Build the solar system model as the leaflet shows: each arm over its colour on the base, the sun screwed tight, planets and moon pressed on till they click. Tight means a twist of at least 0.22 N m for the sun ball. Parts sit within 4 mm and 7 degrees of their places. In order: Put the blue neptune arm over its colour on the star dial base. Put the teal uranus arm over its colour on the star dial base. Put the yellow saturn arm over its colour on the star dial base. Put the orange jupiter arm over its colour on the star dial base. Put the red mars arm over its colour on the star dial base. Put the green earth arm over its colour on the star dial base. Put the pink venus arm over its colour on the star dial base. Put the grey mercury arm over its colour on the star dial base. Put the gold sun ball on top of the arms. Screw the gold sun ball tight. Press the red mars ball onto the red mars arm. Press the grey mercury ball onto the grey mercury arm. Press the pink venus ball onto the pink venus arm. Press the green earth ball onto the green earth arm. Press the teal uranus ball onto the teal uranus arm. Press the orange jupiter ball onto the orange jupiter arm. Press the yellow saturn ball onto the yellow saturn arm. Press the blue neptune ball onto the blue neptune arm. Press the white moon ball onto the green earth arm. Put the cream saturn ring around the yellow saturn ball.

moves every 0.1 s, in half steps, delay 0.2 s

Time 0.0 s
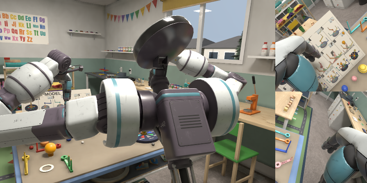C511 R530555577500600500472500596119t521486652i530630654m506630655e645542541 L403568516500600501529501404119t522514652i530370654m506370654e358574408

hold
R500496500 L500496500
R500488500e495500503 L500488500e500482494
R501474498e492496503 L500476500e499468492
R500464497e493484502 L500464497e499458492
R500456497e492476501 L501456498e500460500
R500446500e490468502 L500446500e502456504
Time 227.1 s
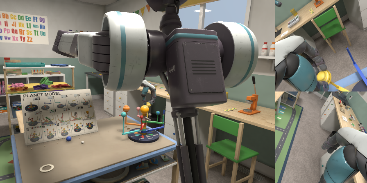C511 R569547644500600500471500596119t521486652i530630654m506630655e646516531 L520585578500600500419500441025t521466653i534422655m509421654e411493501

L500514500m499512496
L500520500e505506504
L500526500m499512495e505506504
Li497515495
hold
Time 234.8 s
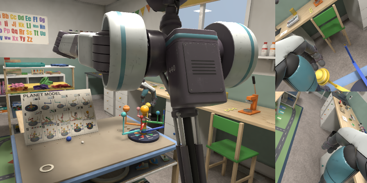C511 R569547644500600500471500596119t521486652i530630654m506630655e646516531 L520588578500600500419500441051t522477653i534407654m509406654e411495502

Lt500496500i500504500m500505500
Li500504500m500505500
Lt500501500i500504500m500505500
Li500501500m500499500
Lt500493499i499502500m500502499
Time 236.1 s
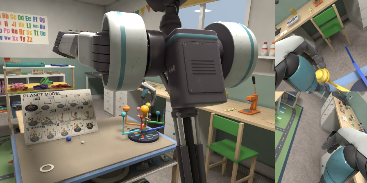C511 R569547644500600500471500596119t521486652i530630654m506630655e646516531 L520588578500600500419500441036t522472653i534415654m508415654e411495502

Lt500499500i499500500m501500500
L500496500t500501500i500499500m500499500
hold
Lt500500499i500499500m500499500
Lt500501500i500499500m500498500
Lt500504500i500495500m500495500
Lt500506500i500493500m500493500
Lt500504500
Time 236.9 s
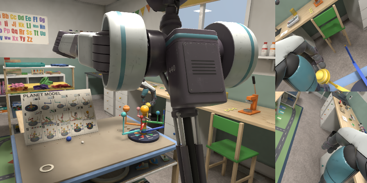C511 R569547644500600500471500596119t521486652i530630654m506630655e647516531 L520587578500600500419500441041t521474653i533413655m509413654e411494502

hold
hold
Lm500499500
L500486500
L500464500
L484442497500502500500e482468484
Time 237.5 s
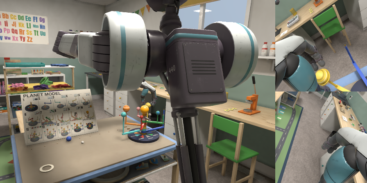C511 R569547644500600500471500596119t521486652i530630654m506630655e646516531 L520587578500600500419500441052t521479653i533406655m509406654e411494502

L454434489500504500500e459466468
L416456484500506500500t500496500i500503500m500503500e435488450
L389498476498508499500t500495500i500505500m500505500e423516437
L373530476498510499500t500495500e421540432
L369540478498510499500t500496500i500504500m500505500e422544425
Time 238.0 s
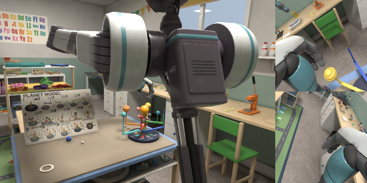C511 R570547644500600500471500596119t521486652i530630654m506630655e647517531 L505576575500600501417500444047t521476653i533409655m509408654e399490492

L370548473497510500500t500499500i500501500m500501500e429550426
L373538476500510500500t500493499i500504499m500503499e436540424
L374542472497510500500t500499500i500501500m500501500e443542428
L374542466497510500500t500496500i500502500m500502500e447538426
L378542459500510500500t500492498i500504499m500505499e451534422
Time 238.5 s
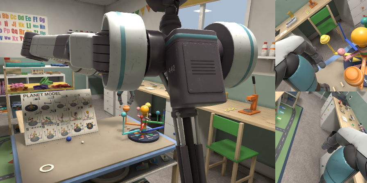C511 R569547644500600500471500596119t521486652i530630654m506630655e647517531 L472586568500600501412501452036t522470653i533414654m509413654e380502472

L381540451500510500500t500501500i500499500m501500500e454528419
L386542439499508502500e458526417
L394544428497508500500i500497501m500497501e461524414
L399538424500510500500e463516411
L401542418500510500500e468514412
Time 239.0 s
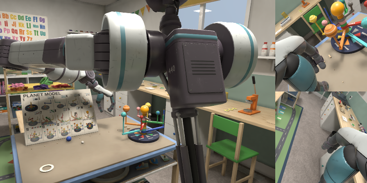C511 R569547644500600500471500596119t521486652i530630654m506630655e647517531 L441597554500600500409501459037t521470653i534413654m509413654e368509450

L401542416499510502500e473516414
L401540416497510500500e478510415
L404540418498510499500e482508422
L407540421500508500500e486506427
L421532432499508502500
